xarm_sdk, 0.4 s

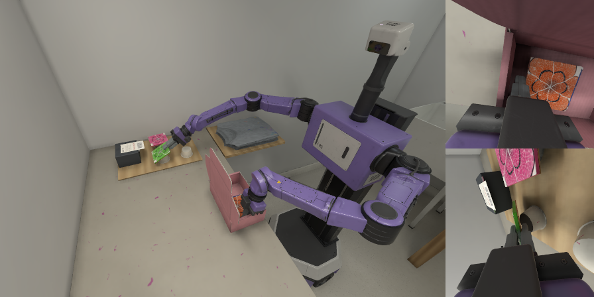R 784 -441 898, 83 1 -56, -56 0 -83, 11. L 569 57 838, 24 0 -97, 0 -100 0, 0. Base. Camera 864 458 1562, -33 -72 -61, -92 39 3
right.set_servo_cartesian([783.9, -440.5, 898.4, -124.2, 0.3, -89.5])
right.set_gripper_position(95)
left.set_servo_cartesian([568.8, 56.6, 837.7, -179.7, -14.0, -0.1])
left.set_gripper_position(0)
base.move(0.0, 0.0, 0.0)

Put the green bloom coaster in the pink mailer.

right.set_servo_cartesian([760.6, -435.7, 949.2, -126.1, 0.1, -87.2])
right.set_gripper_position(1)
left.set_servo_cartesian([569.7, 57.4, 830.6, -179.5, -13.9, 0.0])
base.move(-0.3, 0.0, -0.1)
